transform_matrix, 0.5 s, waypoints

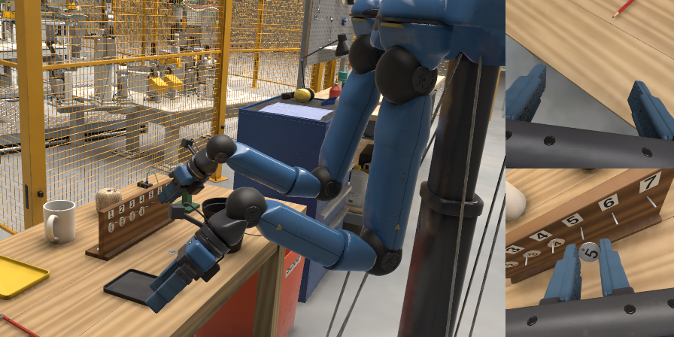R 589 -131 116, 64 -24 -73, -52 -84 -18, 24. L 500 393 123, 65 28 -71, 15 -96 -24, 94. Base. Camera 321 1268 635, 3 -96 -29, -100 -5 8
right matrix: 0.569 -0.517 0.640 0.589 -0.492 -0.837 -0.238 -0.131 0.659 -0.179 -0.731 0.116; gripper: 0.024
left matrix: 0.746 0.149 0.649 0.500 -0.049 -0.960 0.276 0.393 0.664 -0.237 -0.709 0.123; gripper: 0.094
base: 0.000 0.000 0.000

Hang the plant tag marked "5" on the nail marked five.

right matrix: 0.569 -0.517 0.639 0.601 -0.493 -0.837 -0.238 -0.136 0.658 -0.179 -0.731 0.103; gripper: 0.019
left matrix: 0.746 0.149 0.649 0.500 -0.048 -0.960 0.275 0.394 0.664 -0.237 -0.709 0.123
